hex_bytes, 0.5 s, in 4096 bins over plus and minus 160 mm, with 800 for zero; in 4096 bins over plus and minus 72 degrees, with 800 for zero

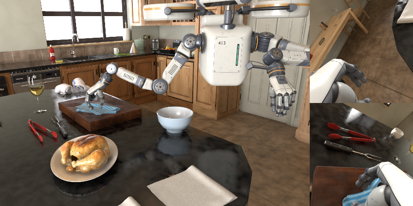R -319 417 1247, 3 100 -1, -100 3 -7, 30, tips 15 24 124, 24 69 126, 6 69 125, -10 40 66, -22 39 59. L 473 340 922, 4 100 2, -3 -2 100, 30, tips 15 -24 124, 24 -70 125, 6 -70 125, -10 -40 66, -21 -39 60. Camera 511, -1 31 95, 100 2 0

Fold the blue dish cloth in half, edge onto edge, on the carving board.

7E77F397C80080180DAFF800800800800800800800800800800800800800800800800800800800800800AF0800800800800800800800800800800800800800800800
